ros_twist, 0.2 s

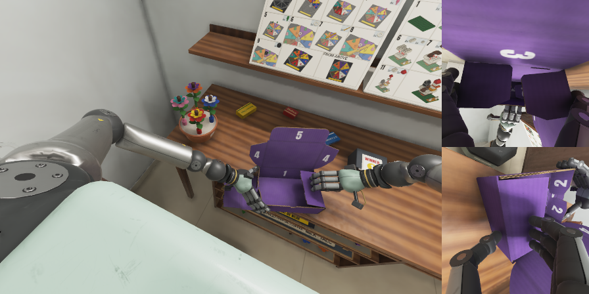R 545 -181 840, -12 63 -77, -30 71 63, 44, tips 0 -32 145, 23 30 146, 0 30 147, -23 30 147. L 459 9 800, 31 -76 -58, 92 39 -1, 126, tips 0 94 133, 23 -89 137, 0 -90 136, -23 -92 135. Base. Camera 121 32 1500, 52 26 -81, 44 -90 0

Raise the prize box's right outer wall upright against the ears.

right_twist: {linear: {x: -0.008, y: 0.007, z: -0.024}, angular: {x: -0.44, y: -0.44, z: -0.17}}
right_gripper: {position: 0.038}
right_thumb: {thumb_x: 0.000, thumb_y: 0.031, thumb_z: -0.005}
right_index: {index_x: 0.000, index_y: -0.015, index_z: -0.004}
right_middle: {middle_x: 0.000, middle_y: -0.010, middle_z: -0.005}
right_ring: {ring_x: 0.000, ring_y: -0.010, ring_z: -0.005}
left_twist: {linear: {x: -0.002, y: -0.008, z: 0.001}, angular: {x: 0.00, y: 0.00, z: 0.00}}
left_gripper: {position: 0.126}
left_thumb: {thumb_x: 0.000, thumb_y: 0.000, thumb_z: 0.000}
left_index: {index_x: 0.000, index_y: 0.000, index_z: 0.000}
left_middle: {middle_x: 0.000, middle_y: 0.000, middle_z: 0.000}
left_ring: {ring_x: 0.000, ring_y: 0.000, ring_z: 0.000}
cmd_vel: {linear: {x: 0.000, y: 0.000}, angular: {z: 0.00}}
